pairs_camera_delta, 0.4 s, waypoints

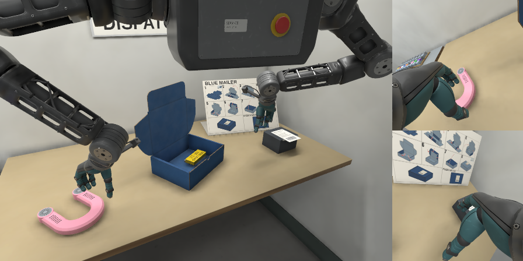R 274 -16 1013, -12 93 34, 50 -24 83, 96, tips 15 -12 123, 24 106 124, 6 106 125, -10 41 66. L -288 174 710, -1 90 44, 85 24 -47, 66, tips 15 -6 125, 21 -87 125, 4 -87 125, -13 -88 122. Base. Camera 577, 0 -90 -43

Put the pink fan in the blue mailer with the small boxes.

R: position x=+0 y=+0 z=+0 thumb thumb_x=+0 thumb_y=+0 thumb_z=+0 index index_x=+0 index_y=+0 index_z=+1 middle middle_x=+0 middle_y=+0 middle_z=+0 ring ring_x=+0 ring_y=+0 ring_z=+0 | L: position x=-41 y=+28 z=-5 rotation rx=-0.2 ry=-0.7 rz=+0.2 grip=+1 thumb thumb_x=+0 thumb_y=+0 thumb_z=+0 index index_x=+0 index_y=+0 index_z=+0 middle middle_x=+0 middle_y=+0 middle_z=+0 ring ring_x=+0 ring_y=+0 ring_z=+0 | base forward=+0 left=+0 turn_left=+0.0
